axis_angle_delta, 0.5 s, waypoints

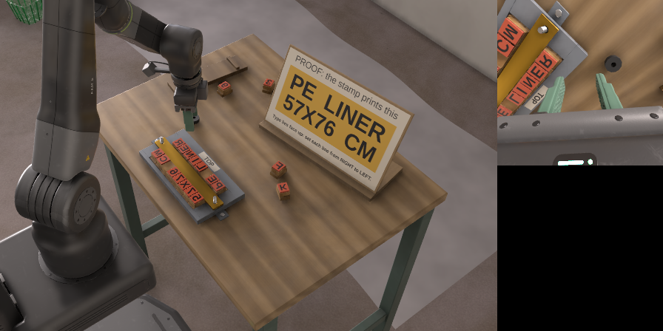R 444 156 66, 0 -1 -100, 66 75 -1, 44. Base. Camera -72 -790 1114, 39 53 -75, 81 -59 0

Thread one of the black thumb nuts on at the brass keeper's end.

position: 3.4 4.2 -1.0; rotation: 0.02 -0.01 1.00 20.5
base: 0.0 0.0 0.0
